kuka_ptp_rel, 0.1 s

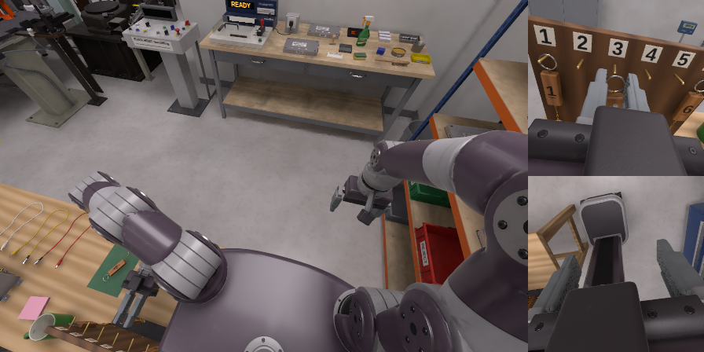R joints -8 -3 12 129 0 43 8, 316 -151 1271, 0 0 -100, 0 -100 0, 94. L joints 73 72 26 106 104 -79 23, -94 405 1073, -100 0 -8, 1 100 -2, 23. Torso joints 937. Base. Camera 11 20 1802, 55 15 -82, 26 -97 0

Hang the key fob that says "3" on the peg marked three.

L: PTP_REL {A1 2.05, A2 0.16, A3 0.27, A4 -0.07, A5 -1.85, A6 -0.84, A7 0.40}
L: GRIP(0.3)
